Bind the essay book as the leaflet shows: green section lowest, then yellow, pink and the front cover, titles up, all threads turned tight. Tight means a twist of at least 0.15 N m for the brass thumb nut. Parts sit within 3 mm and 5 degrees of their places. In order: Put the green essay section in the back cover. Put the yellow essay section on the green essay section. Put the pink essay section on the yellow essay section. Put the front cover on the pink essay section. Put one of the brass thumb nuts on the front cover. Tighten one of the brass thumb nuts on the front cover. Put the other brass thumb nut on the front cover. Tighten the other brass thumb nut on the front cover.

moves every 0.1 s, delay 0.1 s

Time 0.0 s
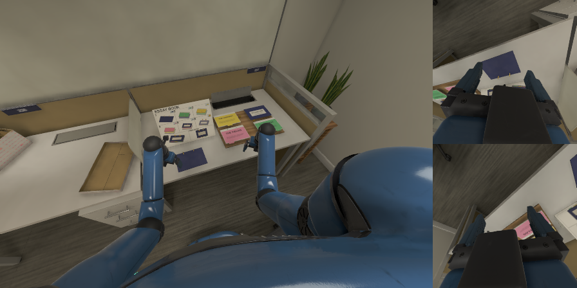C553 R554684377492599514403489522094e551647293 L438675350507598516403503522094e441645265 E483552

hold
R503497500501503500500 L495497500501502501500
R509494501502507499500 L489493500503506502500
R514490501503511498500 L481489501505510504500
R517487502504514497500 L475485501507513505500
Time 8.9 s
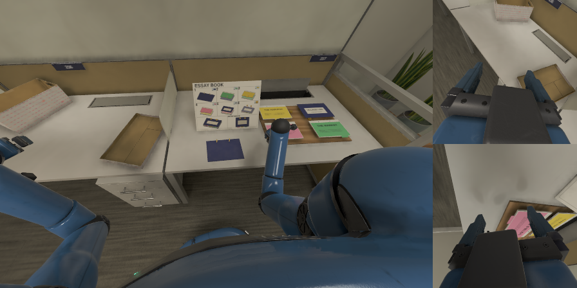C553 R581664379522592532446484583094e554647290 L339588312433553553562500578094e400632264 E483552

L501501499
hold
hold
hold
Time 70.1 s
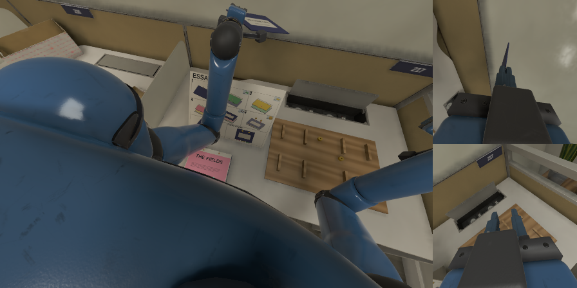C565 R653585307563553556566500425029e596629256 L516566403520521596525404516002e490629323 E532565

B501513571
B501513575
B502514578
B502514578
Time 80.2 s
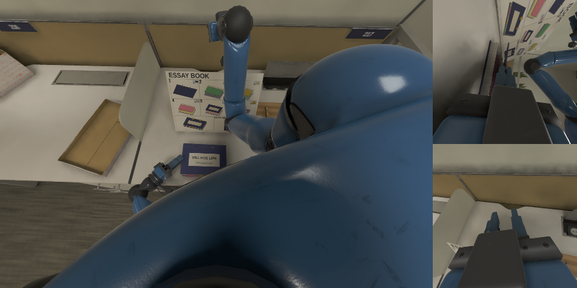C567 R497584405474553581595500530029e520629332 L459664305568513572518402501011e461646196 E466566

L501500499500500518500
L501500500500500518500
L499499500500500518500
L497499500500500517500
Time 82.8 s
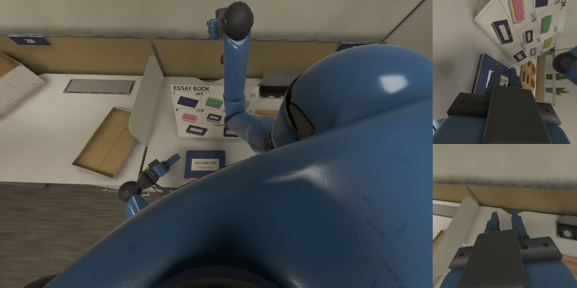C567 R497583405474553581595500530029e519627334 L453662305553544572563423501021e461646193 E466566

R500479500e500480500 L500479500e500479500
R500479500e500480500 L500480500e500479500
R501480500e501481499 L500481500e500479499
R501479499e500480500 L500479500e500479500
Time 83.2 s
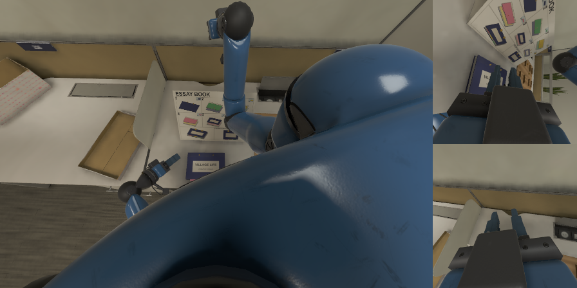C567 R497583405474553581595500530029e519627334 L453662305553544572563423501021e461646193 E466566

R500479499e500480500 L500479500e500479500
R500480500e500480500 L500479500e500479500
R500481500e500481499 L500480500e500479499
R500483500e501483497 L500484500e501479499
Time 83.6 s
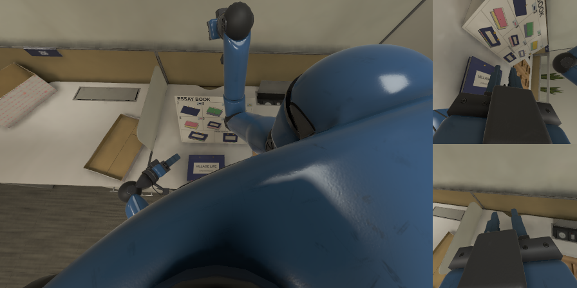C567 R497583405474553581595500530029e520627333 L453662305553544572563423501021e461646194 E466566

R500489500e501487495 L500489499e501483499
R500495500e501494497 Le501491499
hold
hold
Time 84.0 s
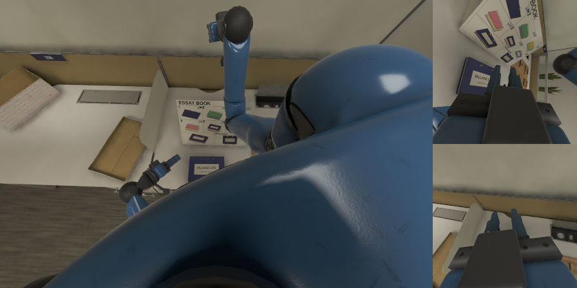C567 R497585405474553581595500530029e520629332 L453664305553544572563423501021e461646193 E466566

hold
hold
R510508502498500498500 L499499492
R521519504496500497503 L498499482
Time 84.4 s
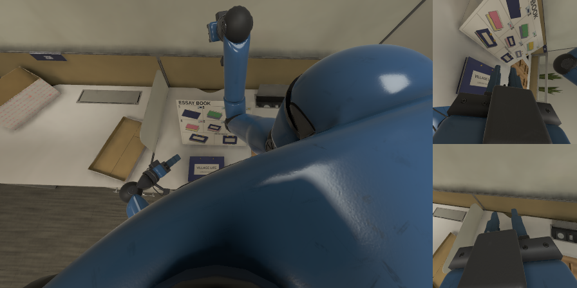C567 R497585405474553581595500530029e520629332 L453664305553544572563423501021e461646193 E466566

R530528505493500496500 L499500475
R536533505492499495504 L501500472
R539535504492499495500 L501499476
R540536502491499495500 L501499483
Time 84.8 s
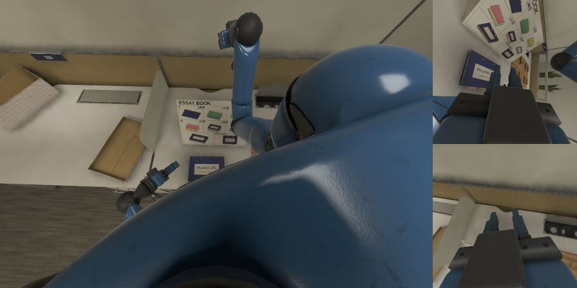C567 R509596408478562576595497531033e528632330 L452664295553544572563423501021e469643188 E466566

R540535500491500495500 L501499491
R539535499491500496504
R539535497491500496500
R540535494492499496500
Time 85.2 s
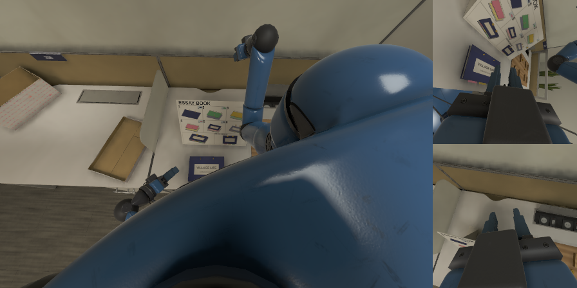C567 R527612408482573566594494532037e537636325 L452663290553544572563423501021e473641186 E466566

R540534492492499497500
R540533490492500497503
R540534488491500497500
R539533487491500496500
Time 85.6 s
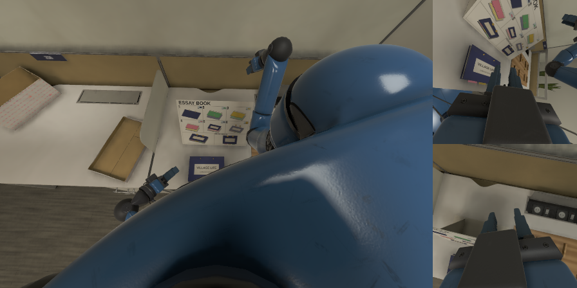C567 R544628405485581556594494534040e544639319 L452663290553544572563423501021e473641186 E466566

R538533486492499496500
R538533484492499497503
R538534483491500497500
R538534483491500497500
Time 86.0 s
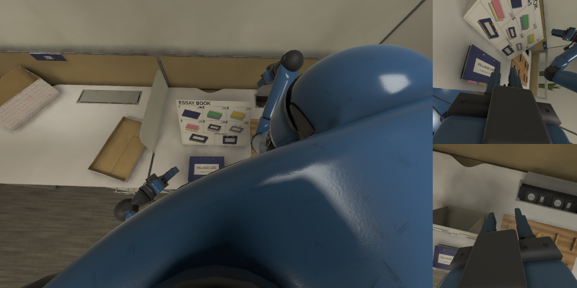C567 R562643399488588545593494537043e549641313 L453663290553544572563423501021e473641186 E466566

R537534485492499497500
R536535486492499498500
R536536486492500498500
R536536486492500498503
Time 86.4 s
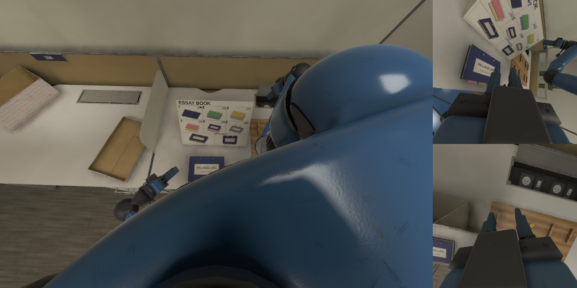C567 R579659393491594533592495539043e553642310 L452663290553544572563423501021e473641187 E466566

R536536488492500498500
R536536489492500498500
R535537489493500497500
R534538490493499497500
